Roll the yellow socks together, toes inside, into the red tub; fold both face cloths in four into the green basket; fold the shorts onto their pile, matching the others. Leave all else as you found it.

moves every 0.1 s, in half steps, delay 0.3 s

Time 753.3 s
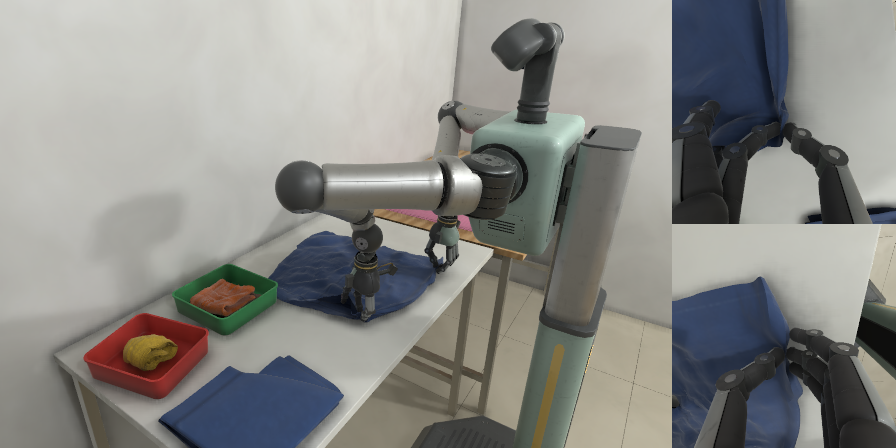C524 R581682575494600504582507444000t500492644i523515648m500510646r477512648e598574636 L518684508499600505540505408000t500507646i523422645m500490648r477422645e485574451

R478462514498500496500 L502490499503500501500
R476462514 L496486502
R473464518 L488482508503498501500
R471466519 L481478512503498501500
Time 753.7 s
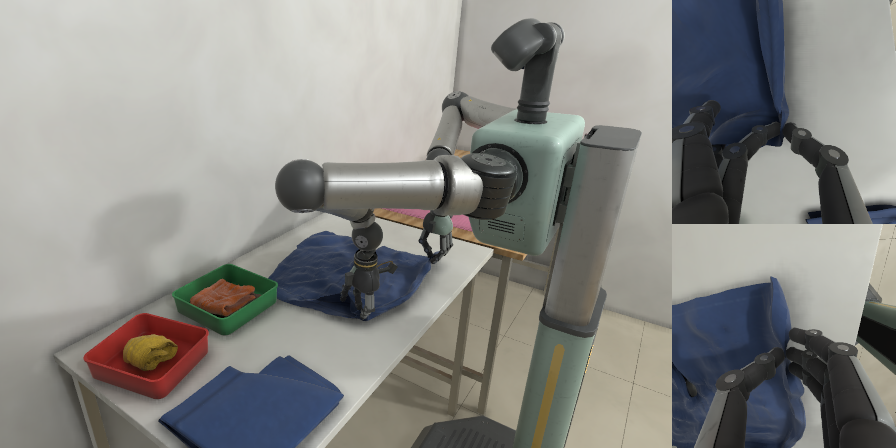C524 R576674579496600503582505444000t500492644i523515648m500510646r477512648e601567637 L517683508498600506540506409000t500507646i523422645m500490648r477422645e485573450

R469466518e509470500 L481476512503498501500
R469464518e508470498 L481476512504498503500
R469464518e508474498 L480476510
R478472514e506482499 L486482507
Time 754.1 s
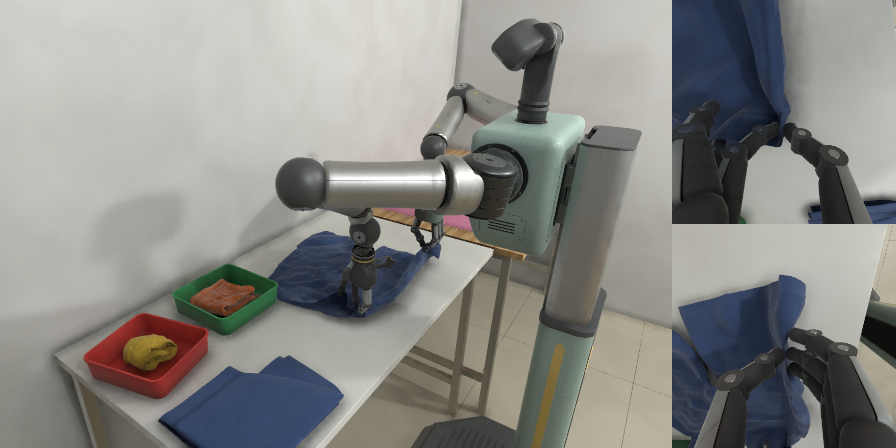C524 R571667582497600502583503444000t500492644i523515648m500510646r477512648e604563638 L515679510497600508541508409000t500507646i523422645m500490648r477422645e486571448

R492486506 L496490504
L501496502
hold
R502500499
